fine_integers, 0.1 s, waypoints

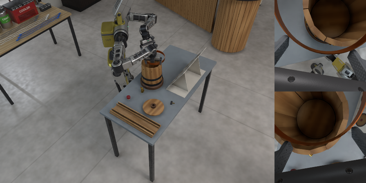R 306 -329 279, 8 34 -94, 98 -20 1, 110. L 285 -167 277, 16 -30 -94, -90 -44 -1, 110. Base. Camera 178 -1793 1499, -1 69 -73, 100 -4 -6
30589,-32908,27938,-22401,-18397,-4108,11000,28475,-16657,27653,24852,-15543,4491,11000,0,0,0

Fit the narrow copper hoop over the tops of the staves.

28296,-35011,27338,-22076,-18606,-4127,11000,26147,-19559,27053,24753,-15372,4539,11000,-12,-2,-1
